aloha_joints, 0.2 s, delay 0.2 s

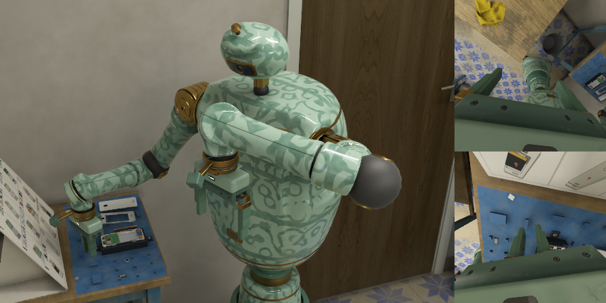R joints 5 36 -1 107 84 -129 58, 367 -389 55, -1 0 -100, -1 -100 0, 21. L joints 126 47 -91 118 -104 121 -148, 368 184 436, 0 0 -100, 0 -100 0, 110. Torso joints 356. Base. Camera 1017 880 1074, -62 -64 -45, -72 69 -1
[2.191, 0.815, -1.591, 2.068, -1.810, 2.114, -2.582, 1.00, 0.094, 0.627, -0.009, 1.866, 1.464, -2.259, 1.007, 0.19, 0.356, 0.000, 0.000, 0.000]

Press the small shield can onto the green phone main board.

[2.188, 0.816, -1.591, 2.069, -1.811, 2.112, -2.581, 1.00, 0.249, 0.523, -0.063, 1.735, 1.397, -2.309, 1.580, 0.19, 0.357, 0.000, 0.000, 0.000]
